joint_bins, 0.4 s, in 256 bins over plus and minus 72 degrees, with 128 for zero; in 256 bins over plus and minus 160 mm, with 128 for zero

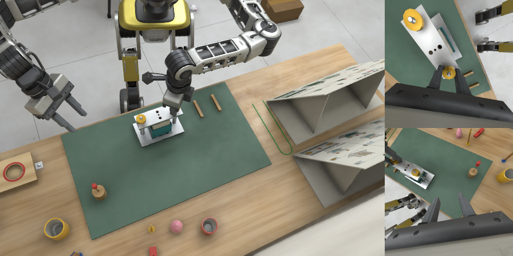R joints 93 58 -73 88 -74 82 -28, 525 -250 190, 27 45 -85, 86 -51 0, 44. L joints 94 16 -83 85 -87 99 -47, 461 27 118, 0 0 -100, -90 44 0, 29. Torso joints 323. Base. Camera 949 -64 959, -44 14 -89, 12 99 10

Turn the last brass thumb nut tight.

128 128 128 128 128 128 128 101 127 128 129 128 127 129 44 1 128 128 128 128
